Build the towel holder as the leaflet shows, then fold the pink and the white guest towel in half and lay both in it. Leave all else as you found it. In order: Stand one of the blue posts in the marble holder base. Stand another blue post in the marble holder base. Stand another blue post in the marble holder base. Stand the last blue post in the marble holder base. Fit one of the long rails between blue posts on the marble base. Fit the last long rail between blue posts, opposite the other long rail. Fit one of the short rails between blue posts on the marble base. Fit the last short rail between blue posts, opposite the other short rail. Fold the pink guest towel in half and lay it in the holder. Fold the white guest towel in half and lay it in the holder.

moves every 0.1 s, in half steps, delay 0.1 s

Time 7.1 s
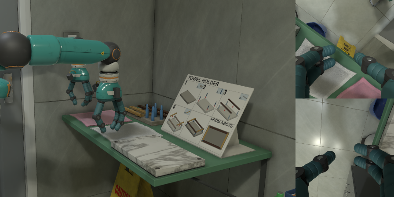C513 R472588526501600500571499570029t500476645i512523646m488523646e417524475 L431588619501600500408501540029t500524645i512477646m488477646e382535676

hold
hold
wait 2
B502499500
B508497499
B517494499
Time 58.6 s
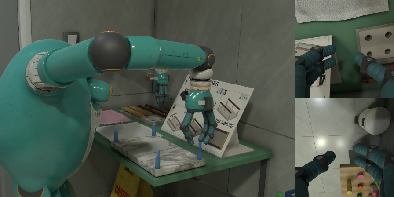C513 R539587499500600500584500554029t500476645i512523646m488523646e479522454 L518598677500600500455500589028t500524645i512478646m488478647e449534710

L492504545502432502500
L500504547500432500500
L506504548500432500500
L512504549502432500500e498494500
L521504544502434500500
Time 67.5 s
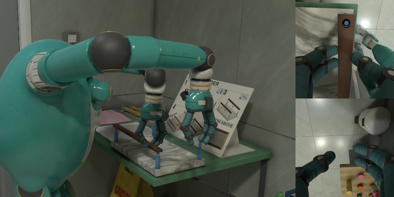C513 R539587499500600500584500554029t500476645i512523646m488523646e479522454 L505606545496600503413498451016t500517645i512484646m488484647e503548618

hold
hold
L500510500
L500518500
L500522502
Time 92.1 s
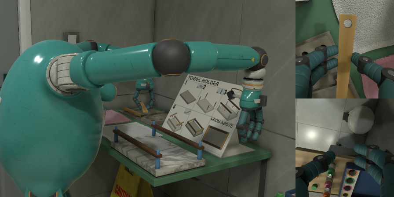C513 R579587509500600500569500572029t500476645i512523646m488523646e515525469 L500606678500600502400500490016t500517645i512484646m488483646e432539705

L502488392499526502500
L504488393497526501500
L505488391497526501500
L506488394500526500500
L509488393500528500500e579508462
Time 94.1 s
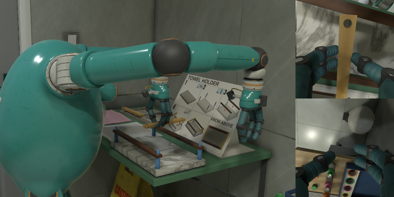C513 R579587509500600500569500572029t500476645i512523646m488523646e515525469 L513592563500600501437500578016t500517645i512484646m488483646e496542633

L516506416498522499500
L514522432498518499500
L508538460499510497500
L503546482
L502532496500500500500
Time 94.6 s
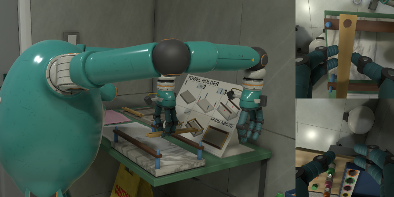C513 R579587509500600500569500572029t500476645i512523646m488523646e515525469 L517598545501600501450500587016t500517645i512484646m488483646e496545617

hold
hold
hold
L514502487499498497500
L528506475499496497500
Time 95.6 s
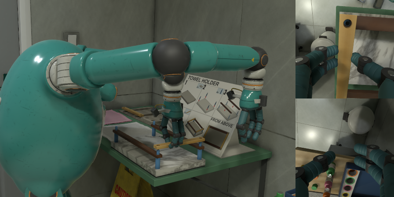C513 R579587509500600500569500572029t500476645i512523646m488523646e515525469 L523604540502600501448501585016t500517645i512484646m488483646e494547610

L498518499
L500510500
hold
hold
hold
L500508500
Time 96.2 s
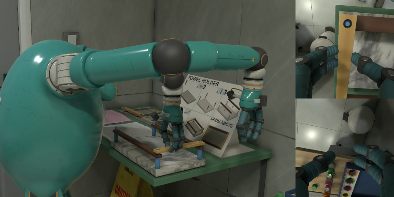C513 R579587509500600500569500572029t500476645i512523646m488523646e515525469 L523606540502600501448501585016t500517645i512484646m488483646e494547610

L500516500t500489496i500510497m500509497
Lt500496499i500504499m500503499
Lt500501500i500499500m500499500
Lt500502500i500498500m500498500
Lt500503500i500497500m500497500
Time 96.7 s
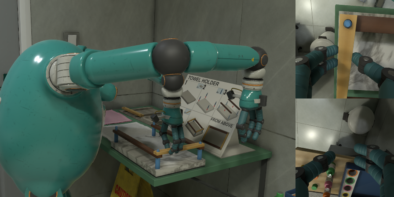C513 R579587509500600500569500572029t500476645i512523646m488523646e515525469 L523608540503600501448501585020t500519645i512482647m488482646e494548610

hold
Li500498500
Lt500501500i500497500m500499500
Lt500501500m500499500
Lt500501500m500499500
Lt500501500
hold
L499494502m500499500
L500468504499500502500
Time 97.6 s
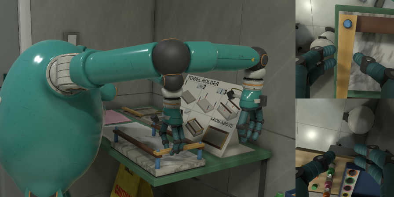C513 R579587509500600500569500572029t500476645i512523646m488523646e515525469 L523608540502600501448501585027t500523645i512478647m488479646e494548610

L501444513498498506500
L498452536500492504500
L496474559501484503500
L495490583500478500500
L494496600500474500500e502500603
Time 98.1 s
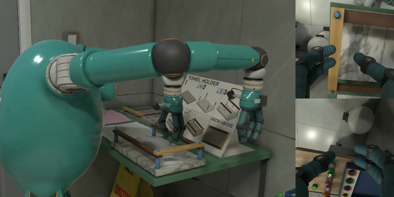C513 R579587509500600500569500572029t500476645i512523646m488523646e515525469 L522599549500600500441500581027t500523645i512478647m488478646e496545623

L490500609500474500500
L490500609501474503500
L492500610501474503500
L493498608502474501500
L492498610502472501500
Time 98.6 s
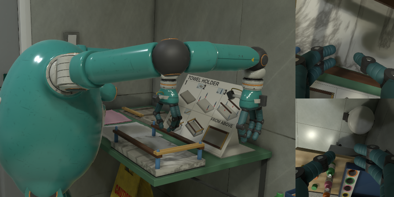C513 R579587509500600500569500572029t500476645i512523646m488523646e515525469 L520598578501600500423501564027t500523645i512478647m488478646e492546651

L490498609501472503500
L492500610499474502500e455494590
L492500610500474500500
L492498610502472501500
L493498608502474501500
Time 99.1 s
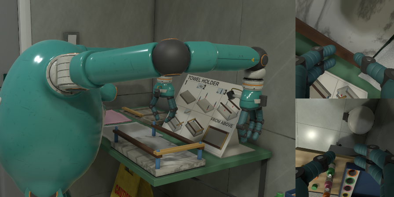C513 R579587509500600500569500572029t500476645i512523646m488523646e515525469 L518598608500600499409501542027t500523645i512478647m488478646e479545676

L492498610502474501500
L491498607500474500500
L493498608500472500500
L493498608500474500500
L492498610502474501500
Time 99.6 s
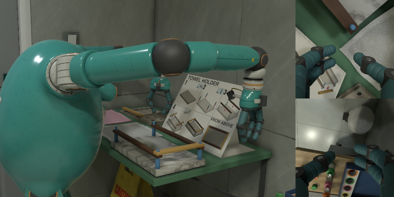C513 R579587509500600500569500572029t500476645i512523646m488523646e515525469 L517597638500600500402500518027t500523645i512478647m488478646e461544692

L492500610502472501500
L493498608500472500500e441482531
L492498610500474500500
L492498610502474501500
L492500610502474501500
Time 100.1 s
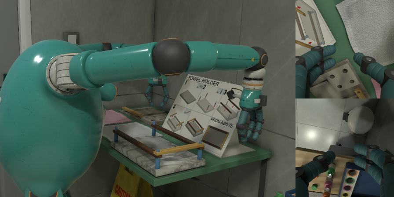C513 R579587509500600500569500572029t500476645i512523646m488523646e515525470 L515597668500600500400500493027t500523645i512478647m488478646e445540701

L493498608500474500500
L493498608501474498500
L491498607503474499500
L492498610502472501500
L493498608500472500500
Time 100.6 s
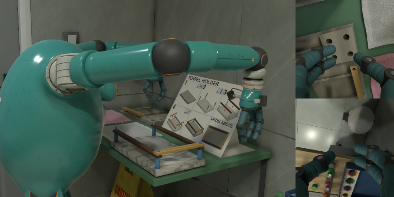C513 R579587509500600500569500572029t500476645i512523646m488523646e515525470 L513596697500600500405500468027t500523645i512478647m488478646e437539704

L494498602501476498500e497494501
L494498586503480499500
L496498561502484501500
L497500532502492501500
L500500511
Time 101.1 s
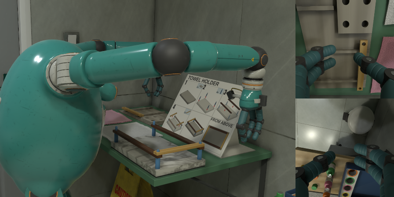C513 R579587509500600500569500572029t500476645i512523646m488523646e515525470 L511596720500600499413499450027t500523645i512478647m488478646e438539703

hold
hold
B499500501
B491499508
B480497518
B473495524
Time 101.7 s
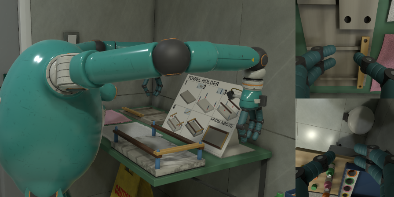C513 R578588511500600500568500573029t500476645i512523646m488523646e514525470 L508597721499600500414499449027t500523645i512478647m488478646e431539702

B476496520
hold
hold
hold
hold
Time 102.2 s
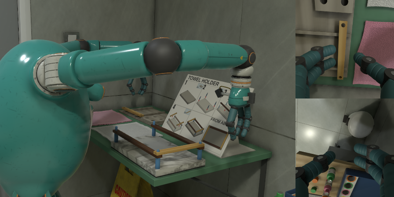C513 R573587514500600500565500576029t500476645i512523646m488523646e512525471 L493596721500600500416500446027t500523645i512478647m488478646e421539699

hold
hold
hold
hold
hold
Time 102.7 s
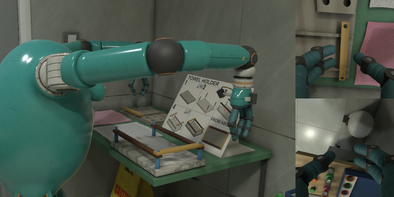C513 R573587514500600500565500576029t500476645i512523646m488523646e512525471 L493596721500600500416500446027t500523645i512478647m488478646e421539700

hold
R498500499 L496530500
L497562501
L498572499
L500556500
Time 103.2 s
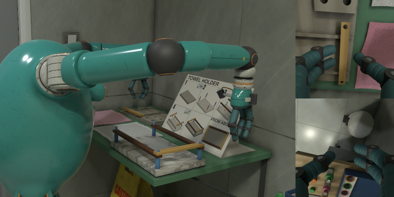C513 R573588514500600500565500576029t500476645i512523646m488523646e512525471 L493604721500600500416500446027t500523645i512478647m488478646e421543700

L500534500
hold
L500500500
hold
L499502502
L492518512500502500500
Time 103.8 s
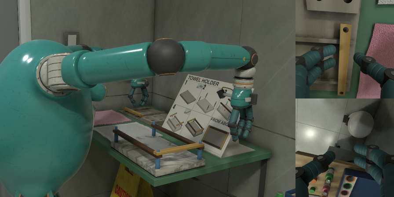C513 R573587514500600500565500576029t500476645i512523646m488523646e512525471 L493610721500600500416500446027t500523645i512478647m488478646e421545700

L486534520500504500500
L487544516
L494544508
L496538503
L500528500
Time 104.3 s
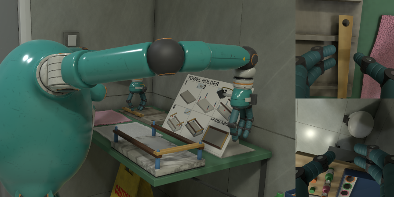C513 R573587514500600500565500576029t500476645i512523646m488523646e512525471 L490620724500600500415500447027t500523645i512478647m488478646e420549700

L500516500
hold
hold
Lt500496500i500504500m500503500
Li500505500m500504500
Lt500496500i500505500
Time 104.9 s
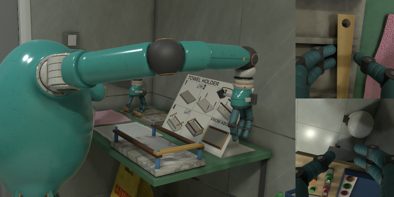C513 R573587514500600500565500576029t500476645i512523646m488523646e512525471 L490623724500600500415500447024t500521645i512480647m488479646e421550699

Lt500496500i500505500m500504500
Lt500501500i500501499m500504500
Lt500499500i500501499m500501500
Lt500492497i500507497m500504498
Lt500483493i500512496m500509496
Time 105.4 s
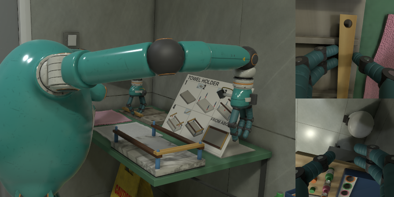C513 R573587514500600500565500576029t500476645i512523646m488523646e512525471 L490623724500600500415500447020t500520646i512483646m488483646e421550699

Lt500480491i500515495m500513495
Lt500482492
hold
Lt500483493
hold
L500496500
L500476496502500501500
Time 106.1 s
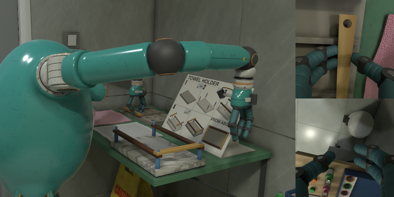C513 R573587514500600500565500576029t500476645i512523646m488523646e512525471 L490623724500600500415500447016t500517645i512483646m488483646e420550699

L500454487502502501500
L500456464502514501500
L499472439500524500500e482474504
L497480416500532500500
L496480400499538502500
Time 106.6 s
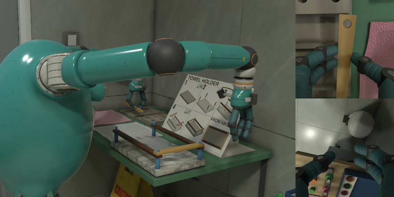C513 R573587514500600500565500576029t500476645i512523646m488523646e512525471 L490614714500600501409501458016t500517645i512483646m488483646e416544701

L496484393499540502500t500484493i500514495
L497482389498540499500
L498482392497540501500
L497482389499540502500
L499484390499540502500e524496496
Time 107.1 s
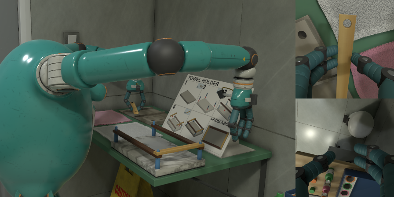C513 R573587514500600500565500576029t500476645i512523646m488523646e512525471 L489609685500600502400500494016t500517645i512483646m488483646e416542701

L498482392497540501500
L496482391497540501500
L496480391498540499500
L498482392500540500500
L499484390499540502500
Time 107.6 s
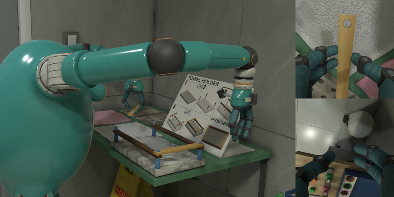C513 R573587514500600500565500576029t500476645i512523646m488523646e512525471 L488604655501600502405501532016t500517644i512483646m488483646e428543698

L498484392499540502500
L497482389497540501500e573502465
L496482391498540499500
L496482391500540500500
L497484394499538502500
